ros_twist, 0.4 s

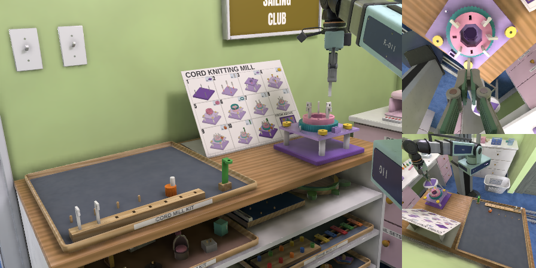R 107 -547 241, 1 1 -100, -27 -96 -1, 4. Base. Camera 471 619 421, 3 -96 -28, -100 -2 -5

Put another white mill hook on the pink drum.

twist: {linear: {x: -0.002, y: -0.002, z: -0.109}, angular: {x: -0.01, y: 0.00, z: 0.00}}
gripper: {position: 0.000}
cmd_vel: {linear: {x: 0.000, y: 0.000}, angular: {z: 0.000}}
